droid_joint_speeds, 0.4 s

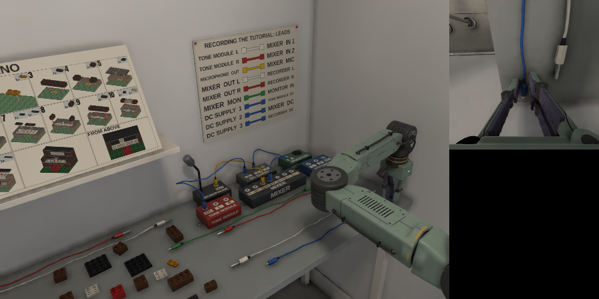R joints 8 90 83 94 -89 -90 2, 539 -469 20, 1 -11 -99, 97 -24 4, 17. Torso joints 577. Base. Camera 226 595 706, 66 -61 -43, -70 -71 -8

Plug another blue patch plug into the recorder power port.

[0.00, 0.00, 0.00, 0.01, 0.01, 0.00, 0.01, 0.94, 0.000, 0.000, 0.000, 0.000]
